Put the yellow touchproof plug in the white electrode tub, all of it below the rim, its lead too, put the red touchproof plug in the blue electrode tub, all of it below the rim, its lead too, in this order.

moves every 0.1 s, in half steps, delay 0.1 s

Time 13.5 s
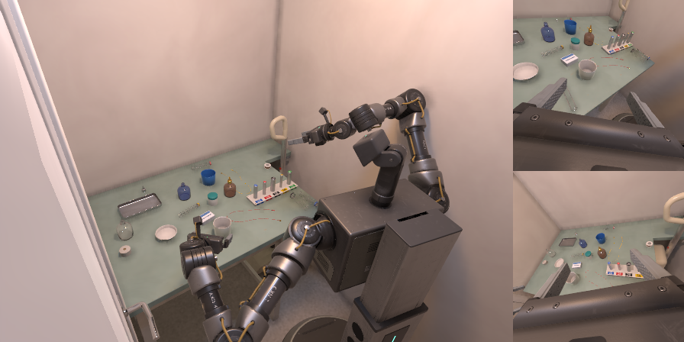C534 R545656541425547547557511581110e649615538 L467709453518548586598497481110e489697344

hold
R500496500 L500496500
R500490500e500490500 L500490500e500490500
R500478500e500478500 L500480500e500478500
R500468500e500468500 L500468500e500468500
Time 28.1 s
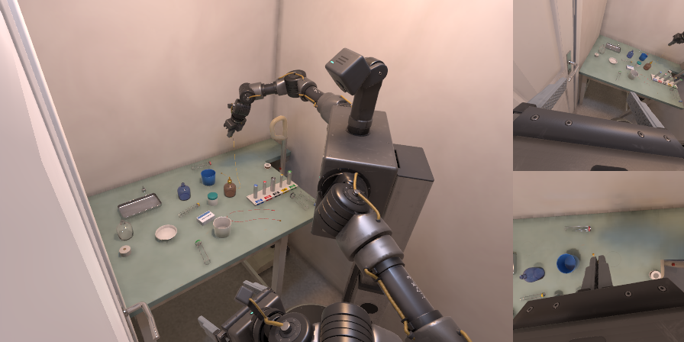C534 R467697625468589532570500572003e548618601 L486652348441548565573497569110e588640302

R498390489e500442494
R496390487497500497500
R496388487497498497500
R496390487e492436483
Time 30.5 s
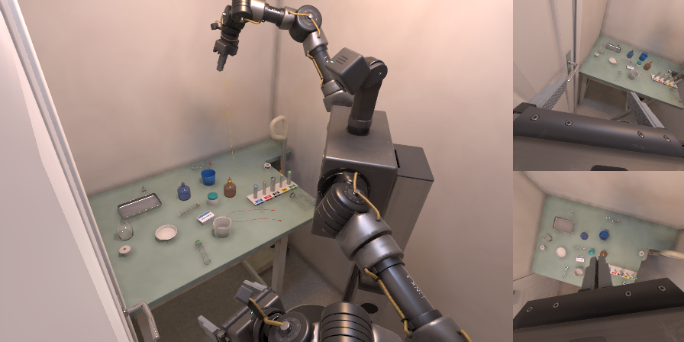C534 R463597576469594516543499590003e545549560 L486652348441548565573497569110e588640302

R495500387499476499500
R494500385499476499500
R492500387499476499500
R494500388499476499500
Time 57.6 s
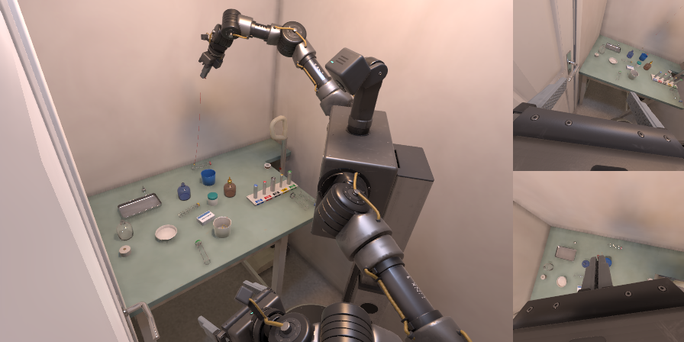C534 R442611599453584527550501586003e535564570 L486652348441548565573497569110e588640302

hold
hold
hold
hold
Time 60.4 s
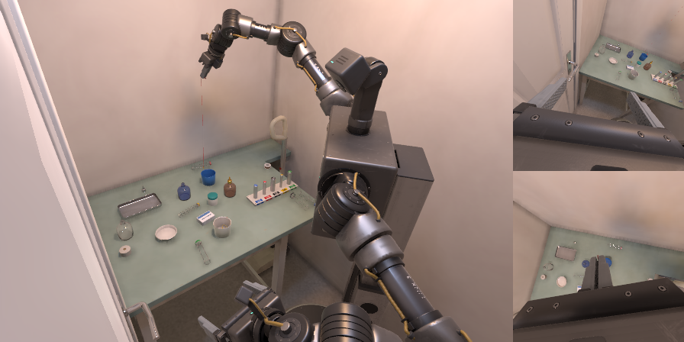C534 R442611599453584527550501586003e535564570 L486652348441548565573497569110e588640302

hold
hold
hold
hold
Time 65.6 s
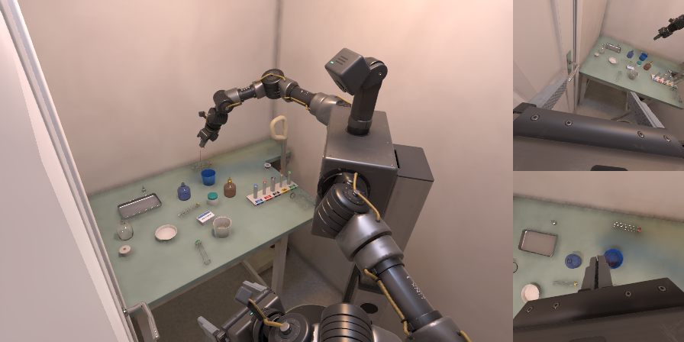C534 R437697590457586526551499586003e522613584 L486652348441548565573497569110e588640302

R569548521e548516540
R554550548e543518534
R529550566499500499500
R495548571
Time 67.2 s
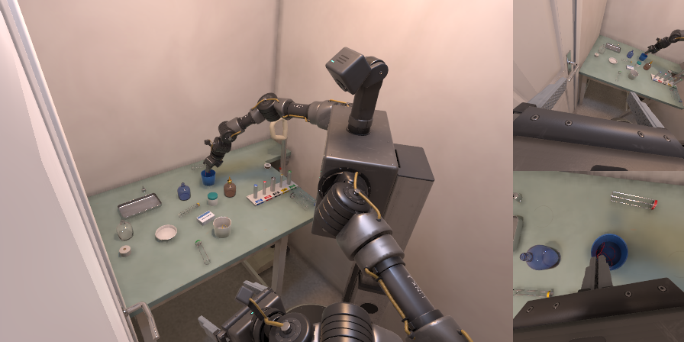C534 R440737594459588525551499586003e519638580 L486652348441548565573497569110e588640302

R489548532
R481546523
R480546513
R484544509
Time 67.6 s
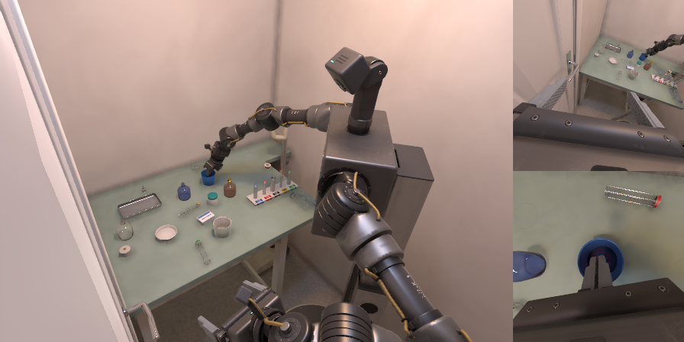C534 R438746600459588524551500586003e517647574 L486652348441548565573497569110e588640302

R490542507
R494534505
R494522503e490534463
hold
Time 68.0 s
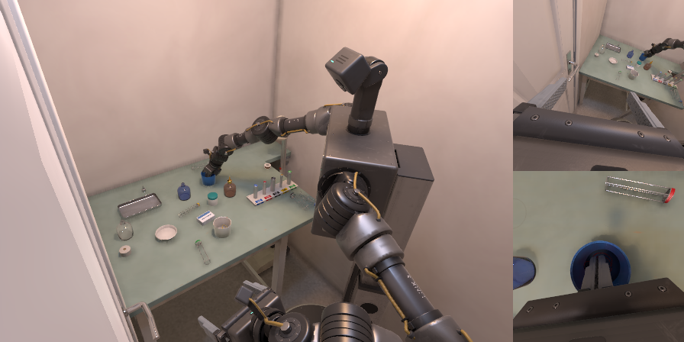C534 R436754602459588524551500586003e514659563 L486652348441548565573497569110e588640302

R499502501
hold
hold
hold
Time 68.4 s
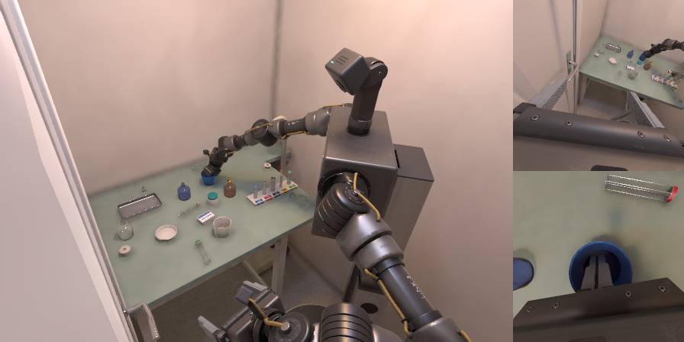C534 R436755602459588525551500586003e513661561 L486652348441548565573497569110e588640302

R500500500500500500517
hold
hold
hold
hold
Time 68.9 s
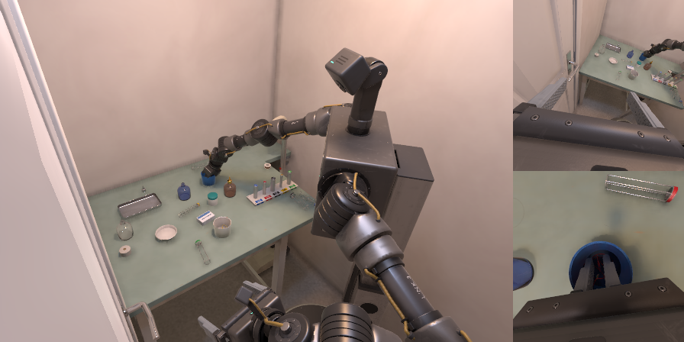C534 R436755602459588525551500586020e513661561 L486652348441548565573497569110e588640302

hold
R501492499
R504480496
R509456495
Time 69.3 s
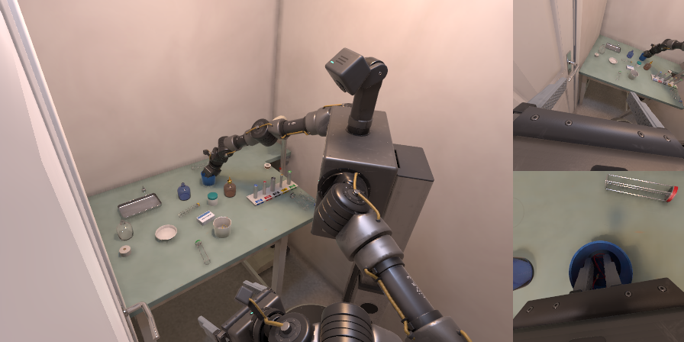C534 R436754602459588525551499586020e513660562 L486652348441548565573497569110e588640302

R514432492
R519412491
R522400485
R523396484
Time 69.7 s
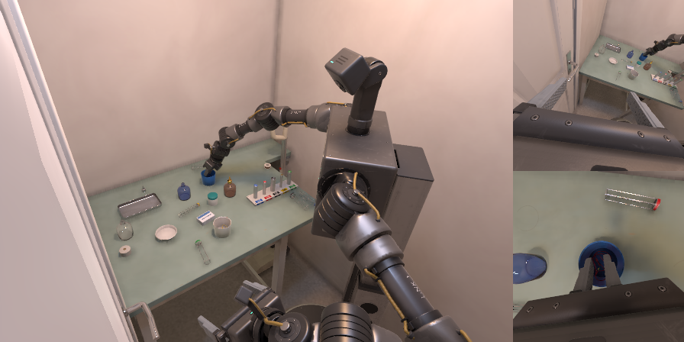C534 R438742600459588525551499586020e517645576 L486652348441548565573497569110e588640302

R522394485
R522398488
R522404488
R517422489
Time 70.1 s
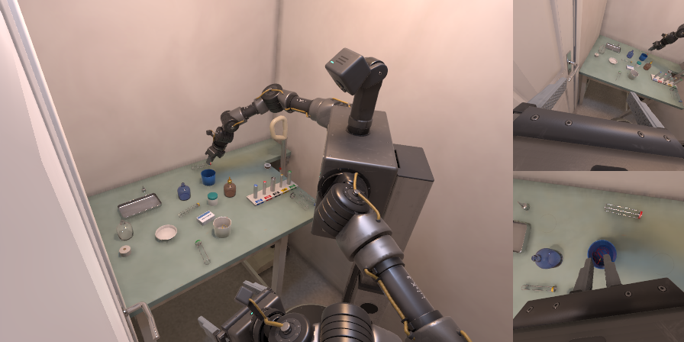C534 R443721597459588525551499586020e524628587 L486652348441548565573497569110e588640302

R513444493
R507468496e506470503
Re500486500
hold
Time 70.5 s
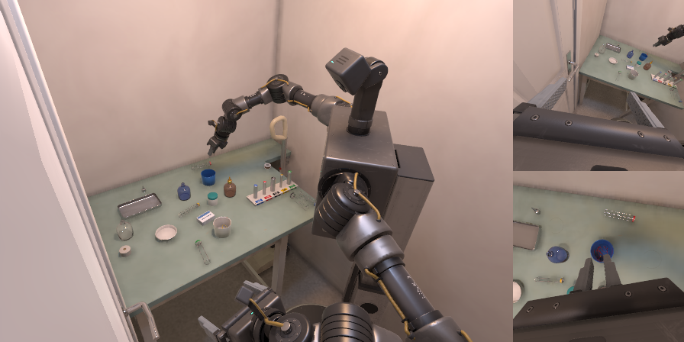C534 R446709596459588525551500586020e528620590 L486652348441548565573497569110e588640302

hold
hold
hold
hold
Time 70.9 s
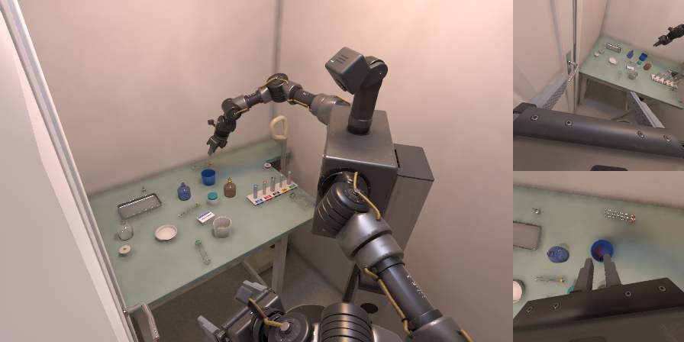C534 R446709596459588525551500586020e528619590 L486652348441548565573497569110e588640302

hold
hold
hold
hold
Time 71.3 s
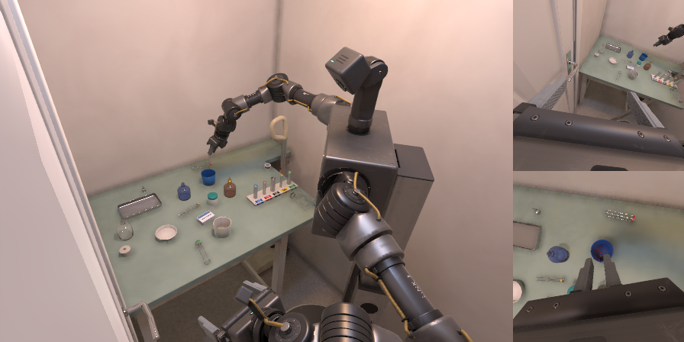C534 R446708596459588525551500586020e528619590 L486652348441548565573497569110e588640302

hold
hold
hold
hold
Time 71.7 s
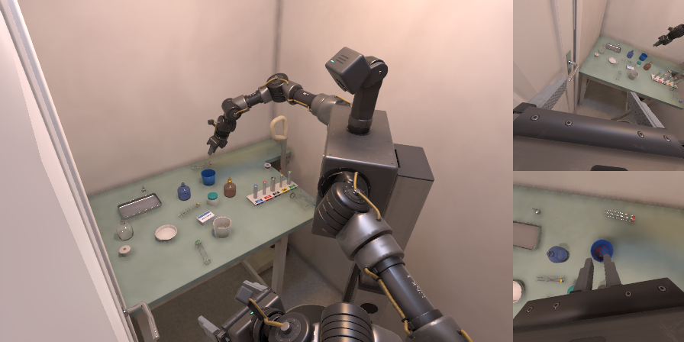C534 R446709596459588525551500586020e528619590 L486652348441548565573497569110e588640302

hold
hold
hold
hold
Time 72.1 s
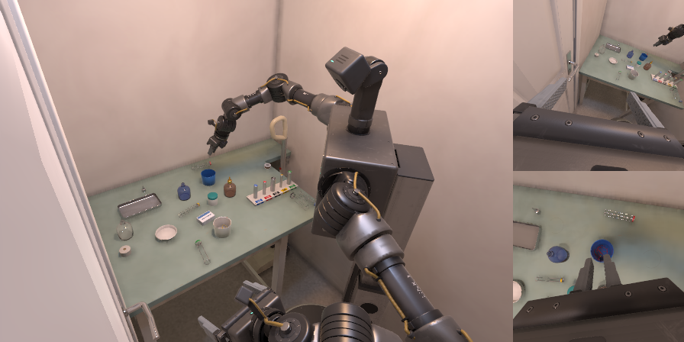C534 R446709596459588525551500586020e528619590 L486652348441548565573497569110e588640302

hold
hold
hold
hold
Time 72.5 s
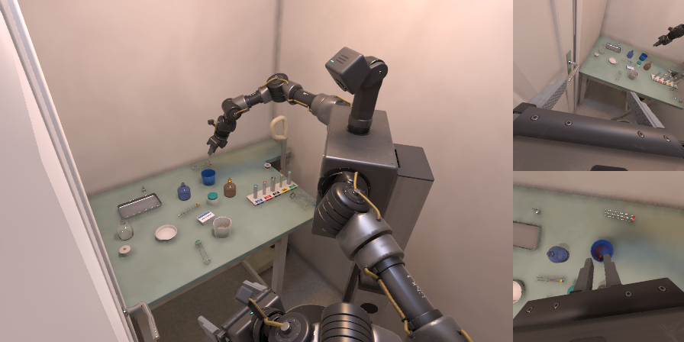C534 R446709596459588525551500586020e528619590 L486652348441548565573497569110e588640302

done
